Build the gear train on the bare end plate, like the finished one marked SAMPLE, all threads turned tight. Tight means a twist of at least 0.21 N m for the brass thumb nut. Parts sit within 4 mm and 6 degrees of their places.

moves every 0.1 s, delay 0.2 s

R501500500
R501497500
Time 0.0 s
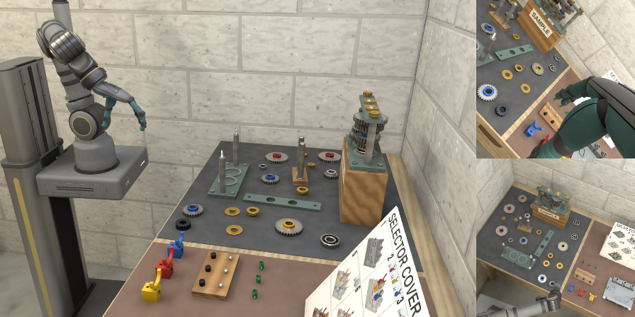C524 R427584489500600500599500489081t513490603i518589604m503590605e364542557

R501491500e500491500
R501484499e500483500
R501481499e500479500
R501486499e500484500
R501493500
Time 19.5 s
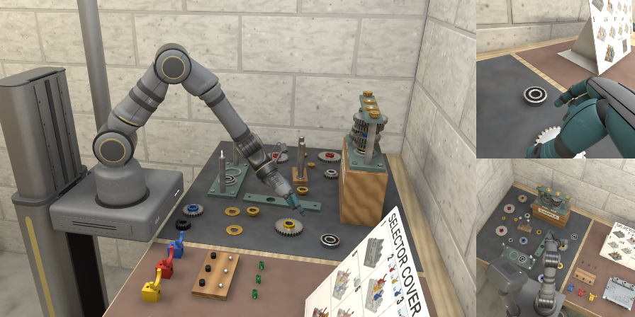C524 R542647488556582509516500401042t513502605i513577605m505536562e461551501

R508508473
R504504486
hold
hold
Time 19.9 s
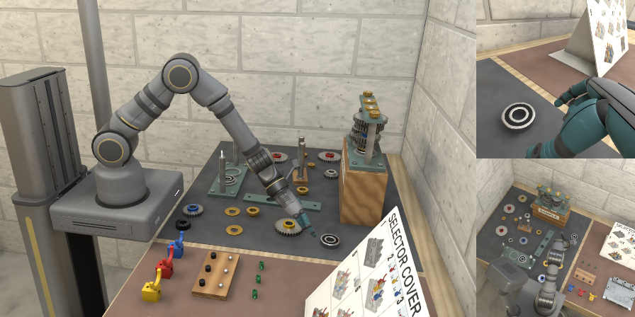C524 R547651475557582506511500401042t513502605i513577605m505536562e465554498

hold
R508502499
R517506499
R525511499
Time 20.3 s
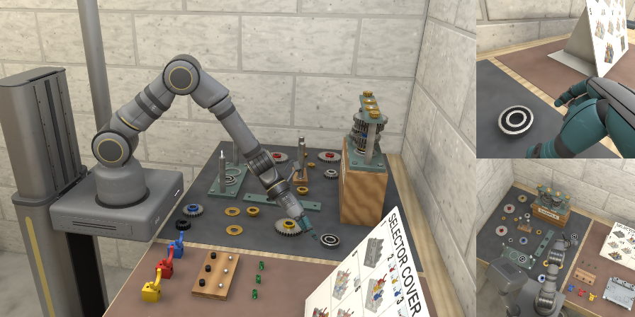C524 R547652474557582506511500401042t513502605i513577605m505536562e465555498

R529514499
R526516499
R520516499500500500500
R514514499
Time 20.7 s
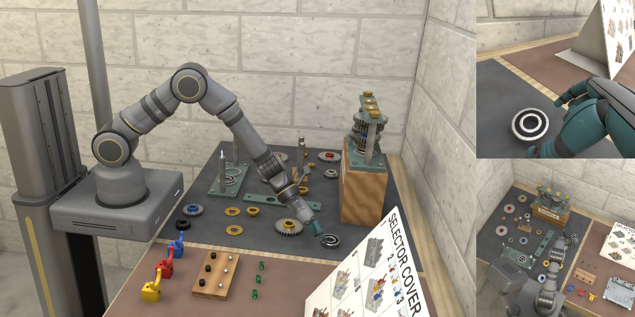C524 R557657474557582506511500401042t513502605i513577605m505536562e471561497

R509512499
R505508499
hold
hold
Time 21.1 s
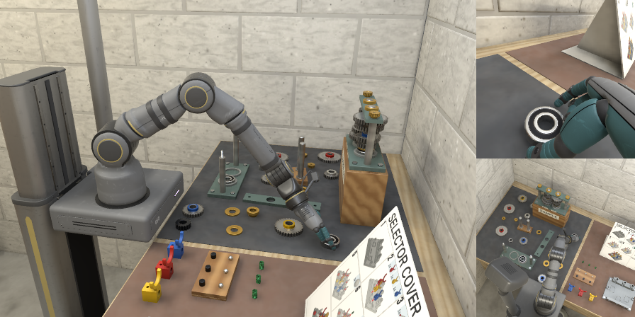C524 R560660474557582506510500401042t513502605i513577605m505536562e474566497

Rt500502500i500497500
Rt500504500i500495500
Ri500495500
Rt500504500i500495500
Rt500503500i500495500
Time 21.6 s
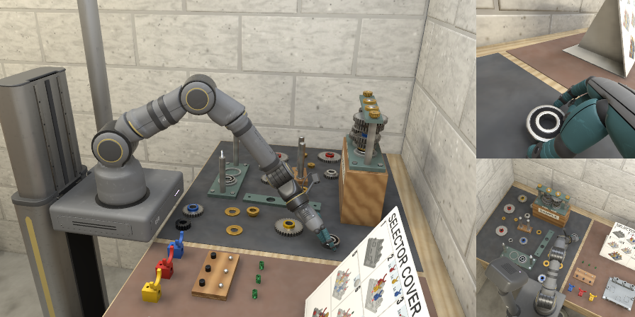C524 R560661474557582506511500401038t513505605i513573605m505536562e474567497

Rt500503500i500495500
Rt500503500i500498500
Rt500499500i500499500
Rt500508500i501491500m500500499
Rt501517498i502481497m500500497
Rt501525496i502475495
Rm500500497
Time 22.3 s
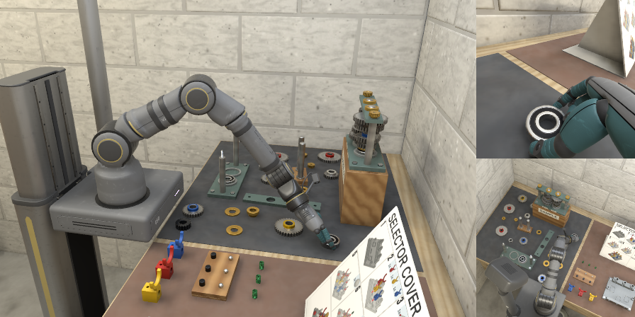C524 R560661474557582506511500401031t513508605i513568605m505536561e474567497

Rt501526495i502474494m500500497
hold
Rm500500497
hold
hold
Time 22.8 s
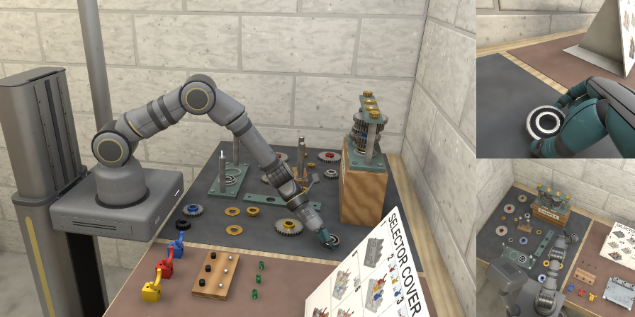C524 R560661474557582506511500401030t513509605i512567605m505536556e474567497

R500492500500498500500m500500498
R500483500500496500500
R500473502500492500500
R498468504500489500500m500501498
R498470506500488500500
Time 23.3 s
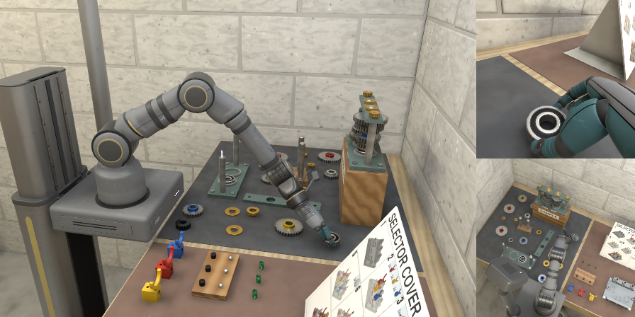C524 R560655474556582509516500401030t512509605i512567605m505537554e472564496

R497477507500489500500
R498486505
hold
hold
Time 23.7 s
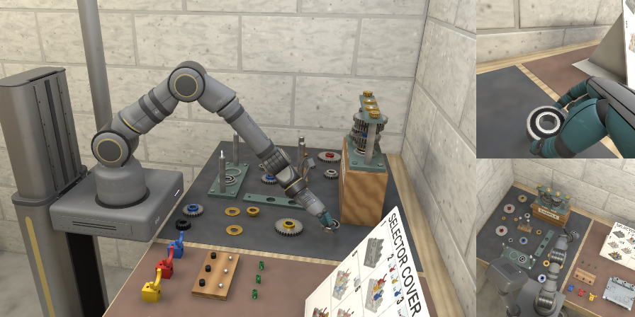C524 R559648476555582515527499404031t512509605i512567605m505537553e468557496

hold
hold
B498502500
R500499500 B494508500
B487517500
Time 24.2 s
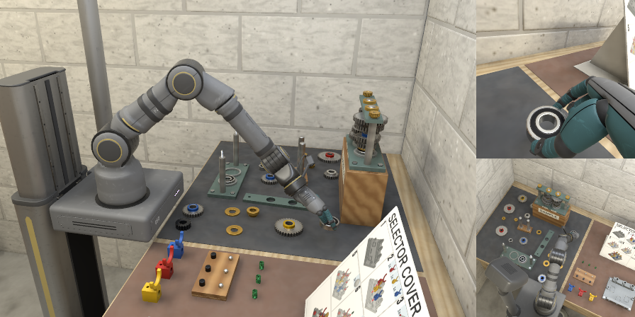C524 R559648477555582515527500404031t512509605i512567605m505537553e467557496

B480527500
B474535500
B468541500
B464546500
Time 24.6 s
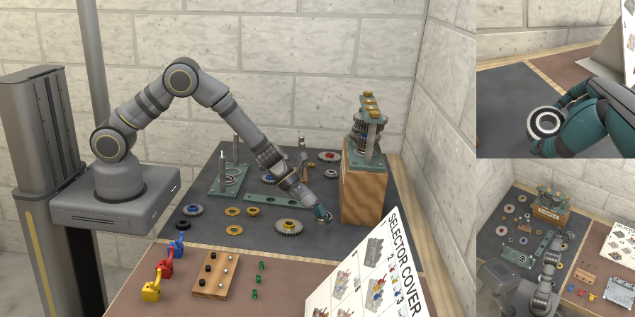C524 R553648491555582515527500404031t512509605i512567605m505537553e462557508

B461551500
B460554500
B459554500
B460552500
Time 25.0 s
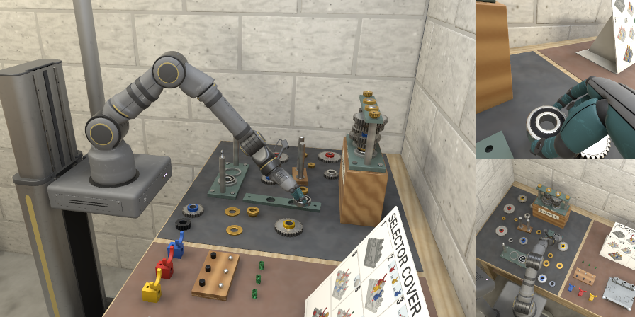C524 R541648516555582515527500404031t512509605i512567605m505537553e450557532

B462550500
B465546500
B469540500
B475533500
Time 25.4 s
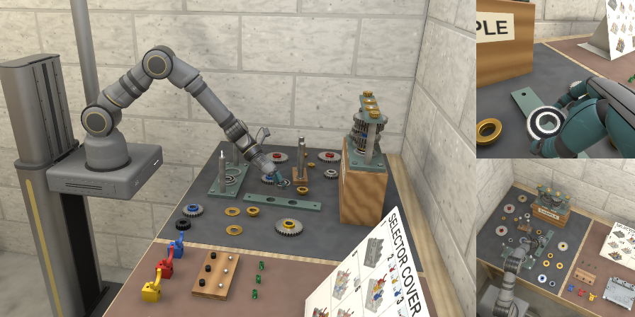C524 R530648537555582515527499404031t512509605i512567605m505537553e439557556

B481525500
B487517500
hold
hold
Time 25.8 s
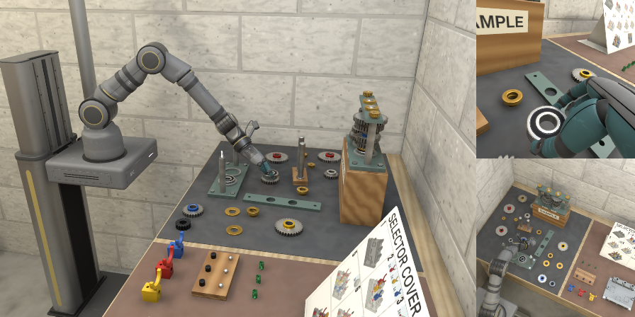C524 R524648550555582515527499404031t512509605i512567605m505537553e432557569

hold
hold
hold
hold
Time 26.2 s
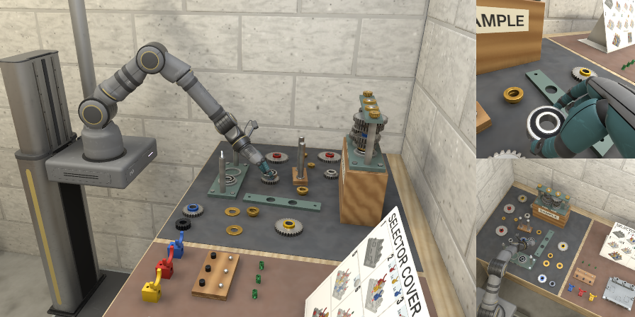C524 R524648550555582515527500404031t512509605i512567605m505537553e432557569

hold
R494497503500496500500
R488494507500492500500
R479494514500486500500
R471497519500482500500
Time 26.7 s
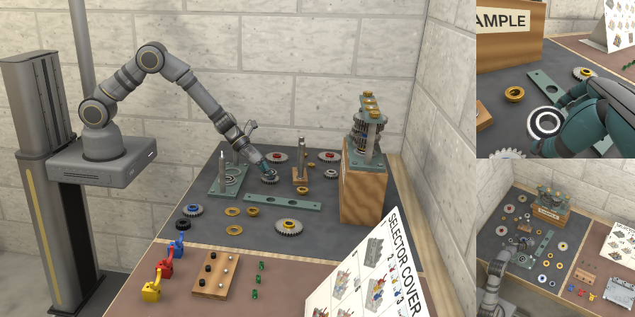C524 R523647551554582517530499405031t512509605i512567605m505537553e431556569

R465501523501479500500
R462503525501477500500
R462505526501477500500
R463505527500476500500
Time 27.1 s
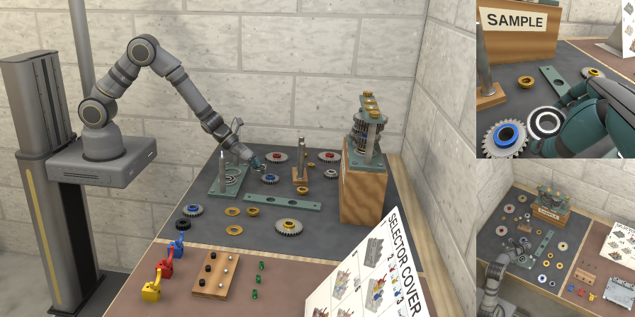C524 R511647560549582530553500415031t512509605i512567605m505537553e424550566

R463506527500476500500
R465506526501477500500
R469505522501480500500
R475504518501483501500
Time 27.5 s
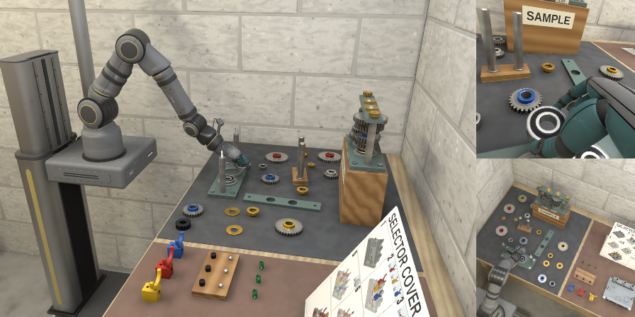C524 R499649569539582542573500432031t512509605i512567605m505537553e419546560

R484502511
R492501506500494500500
hold
hold
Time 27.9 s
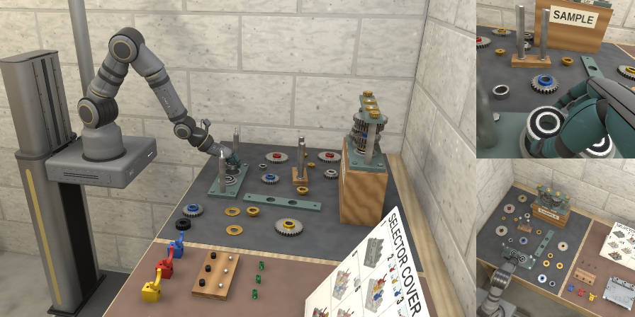C524 R493650573534582546581500441031t512509605i512567605m505537553e416546557

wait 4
R500500498
hold
hold
hold
